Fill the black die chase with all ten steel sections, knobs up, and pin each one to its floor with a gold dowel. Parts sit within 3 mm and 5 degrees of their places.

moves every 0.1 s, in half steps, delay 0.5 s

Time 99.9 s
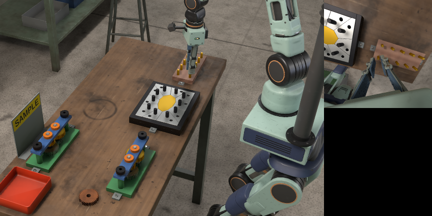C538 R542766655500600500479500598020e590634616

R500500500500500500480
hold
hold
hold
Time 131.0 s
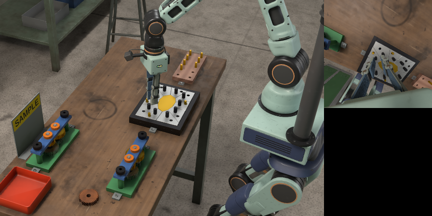C538 R508756601500600500460499592021e579634603

R541502606
R541502606
R541500606
R538500603
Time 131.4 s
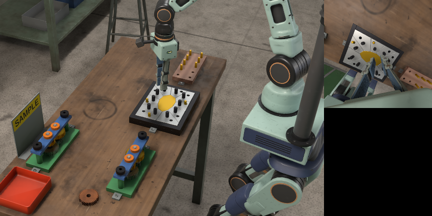C538 R517756623500600500460500592021e585633609

R536500594
R530502575
R520506555
R511512533
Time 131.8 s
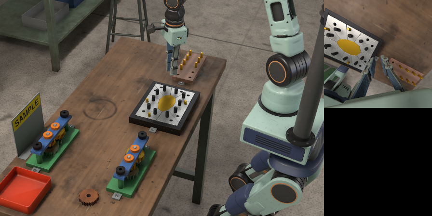C538 R526756647500600500461500592021e588634616

R505514514
hold
R500502500
R500500500
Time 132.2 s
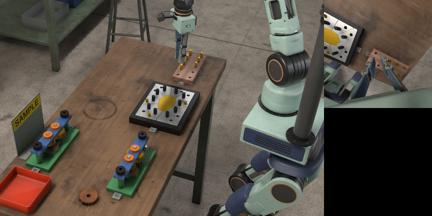C538 R533757665500600500461500592021e590637623

hold
R500502500
R500508500500502500500
R501516501
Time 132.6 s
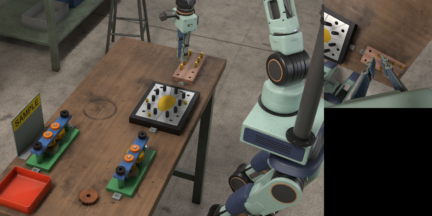C538 R534759668500600500461500592021e590637624

R501526501
R500532500
R500530500
R500524500500502503500
R500516500
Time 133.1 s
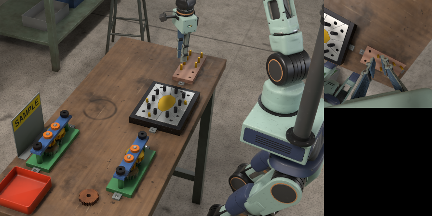C538 R534761669500600500462500592021e589638625

R500510500500500500500
hold
R500502500
R500500500500500500479
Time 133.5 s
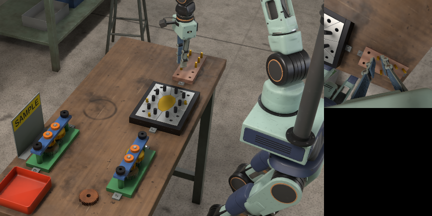C538 R534767669500600500462500593021e587640628

hold
hold
hold
hold
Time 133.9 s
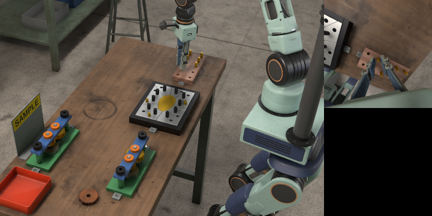C538 R534768669500600500462500593021e587640629

hold
R500490500
R501478499
R500462497
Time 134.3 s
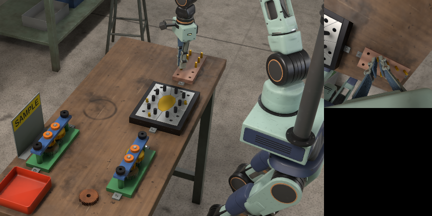C538 R534768669500600500462500593009e587641629

R500454492
R500460473
R497472449
R496486420500500500500
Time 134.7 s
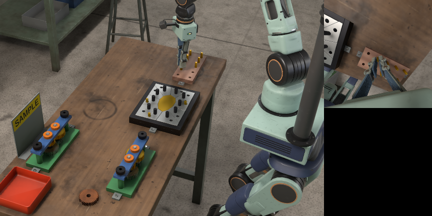C538 R534766669500600500462500593009e588640627

R496496396
R498500384500500500500
R496500385500500500500
R498502402500500500500
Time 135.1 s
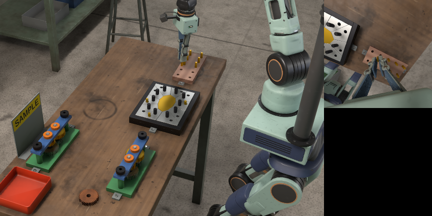C538 R534758663499600500462499593009e591635620

R498506426
R498510459
R498514480
R499512493
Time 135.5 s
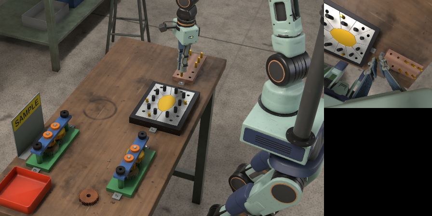C538 R533757639499600502462498593009e593630607

hold
hold
hold
R500504500501500501500
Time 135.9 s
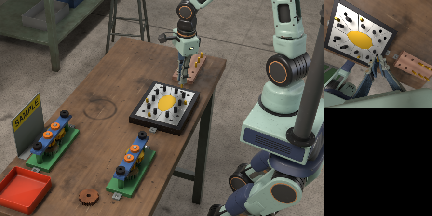C538 R533759628499600502462498593009e593629604

R500510500
R500512500
R500512500
R500512500
R500512500
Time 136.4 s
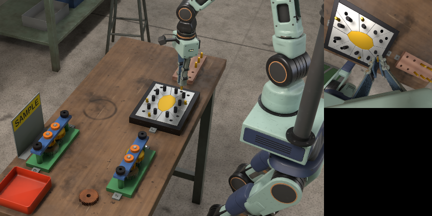C538 R533760628499600502462498593009e593629604

R500512500
R500514500
R500512500
R501512501500500500510
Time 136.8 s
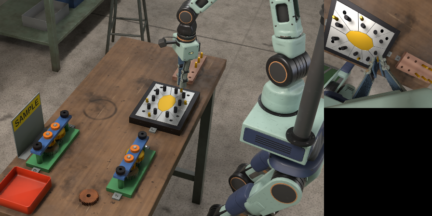C538 R533763627498600502462498593009e591630605

R501512501500500500508
hold
hold
hold
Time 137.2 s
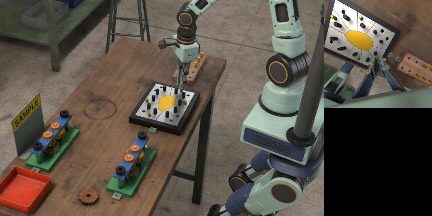C538 R533764627498600502462498593009e591630606

hold
hold
hold
R500498500
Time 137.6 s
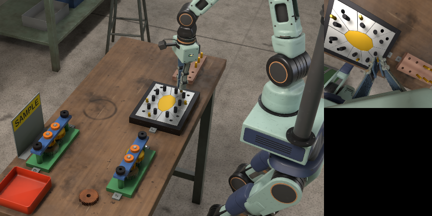C538 R533764627498600502462497593009e590630606

R500492500
R500486500
R500478500
R500476500
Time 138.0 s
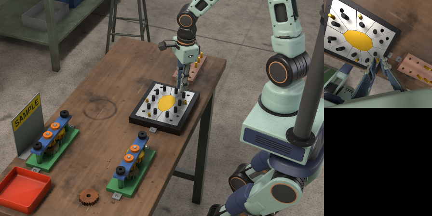C538 R533765628498600502462498593017e590631607

R500480500
R499488501
R500494500
hold
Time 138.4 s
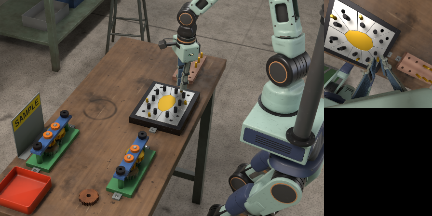C538 R533762627498600502462497593017e592630605

hold
R500500500500498500483
hold
hold
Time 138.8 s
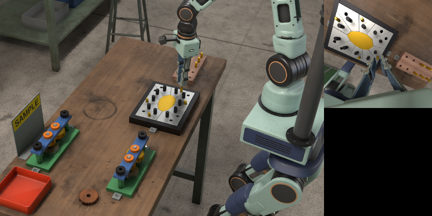C538 R533759628498600502462497593017e594629603

hold
R500502500
R500510500
R500518500
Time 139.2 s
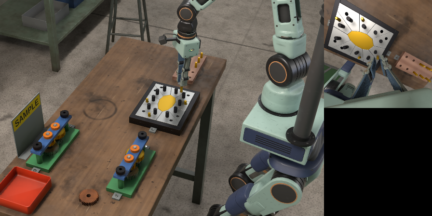C538 R533759628498600502461497592009e594629603

R500522500
R500522500
R501528499
R501534499
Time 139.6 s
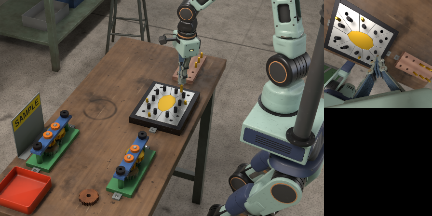C538 R533760628498600502461497592000e593629604

R501534499
R500532500
R501524499499500499500
hold
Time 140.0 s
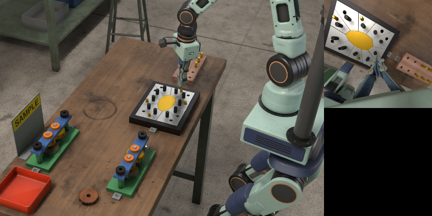C538 R533763628498600502461497592000e591630606

R501516499
R501508499
R501506499
hold
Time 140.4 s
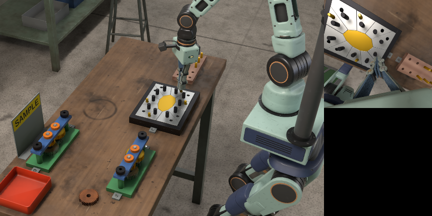C538 R533766628498600502461497592000e589631607

hold
R501498499500500500515
R501486499
R500468500
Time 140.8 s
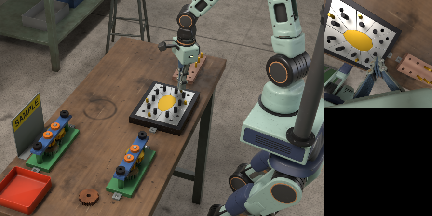C538 R533766628498600502461497592000e590631607

R500456506
R507464520
R514476539499498499500
R522488566499496499500
R529496587499496499500
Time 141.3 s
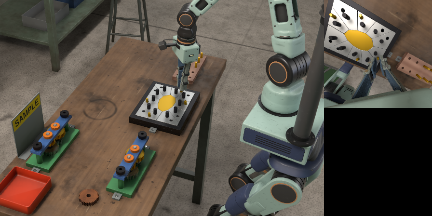C538 R533762627498600502461497592021e592630605

R536502600499494499500e508510544
R537502607500494500500
R537500607500494500500
R536500600501494499500
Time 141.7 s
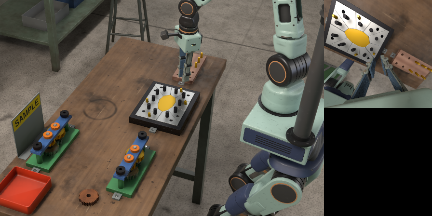C538 R536756636499600502460498592021e595629604

R530504584501496499500
R521506562
R511510536
R506514516503498500500
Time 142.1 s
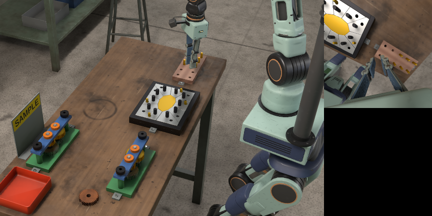C538 R544756659499600500456500590021e597632614

R501510504
hold
R499500499500500500500
hold
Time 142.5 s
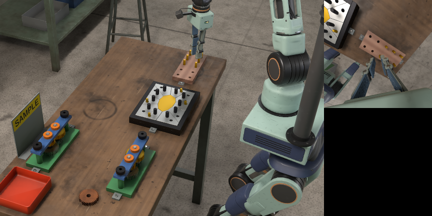C538 R549758673500600500454500589021e597635622

hold
hold
R500508500
R500518500
R500526500499500499500
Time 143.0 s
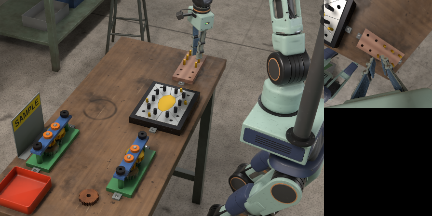C538 R549759673499600501454499589021e597635623

R500530500
R500530500
R503526500
R501518501
R500510500
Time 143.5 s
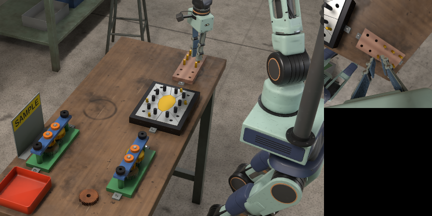C538 R549762673500600500453500588021e596636625

hold
hold
hold
R500500500500500500479
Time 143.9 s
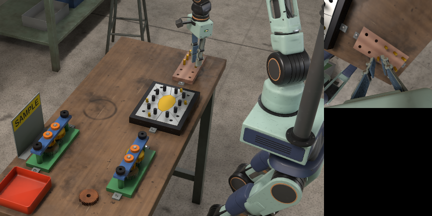C538 R549768673500600500453500589021e594638628

hold
hold
hold
hold
hold
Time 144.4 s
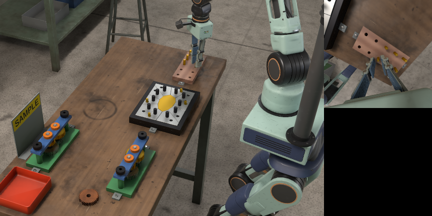C538 R549768673500600500453500589021e594638628

hold
hold
R500492500
R500480500
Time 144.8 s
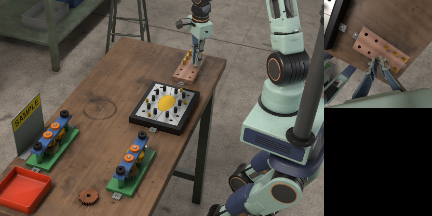C538 R549768673500600500453500589009e594638628

R499460499
R496442496
R488432481
R475428463
R458440438
R446458419
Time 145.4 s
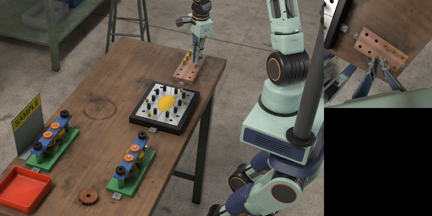C538 R549764673500600500453500588009e595636625

R440478406
R434492400497500500500
R433498399
R434500400497502500500
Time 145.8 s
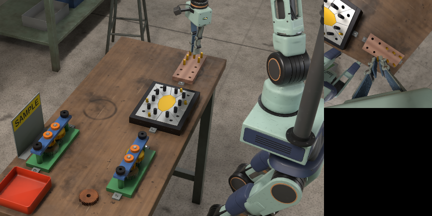C538 R543749665500600500454500589009e597631615

R434500400
R434502400497500500500
R434506400
R436514402
